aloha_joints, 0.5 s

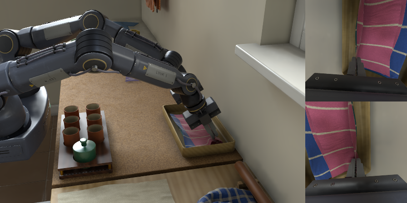R joints 11 65 16 60 -55 34 -62, 734 -223 46, 49 0 -87, 87 0 49, 2. L joints -20 82 5 39 -46 45 -46, 734 -44 46, 48 0 -87, -87 -1 -48, 2. Torso joints 524. Base. Camera 358 -1169 676, 16 88 -45, 98 -18 -1
[-0.344, 1.434, 0.080, 0.676, -0.804, 0.787, -0.804, 0.02, 0.184, 1.126, 0.271, 1.048, -0.956, 0.594, -1.089, 0.02, 0.524, 0.000, 0.000, 0.000]

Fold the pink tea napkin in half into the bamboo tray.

[-0.343, 1.378, 0.138, 0.669, -0.739, 0.949, -0.884, 0.04, 0.182, 1.075, 0.331, 1.033, -0.874, 0.789, -1.173, 0.04, 0.524, 0.000, 0.000, 0.000]
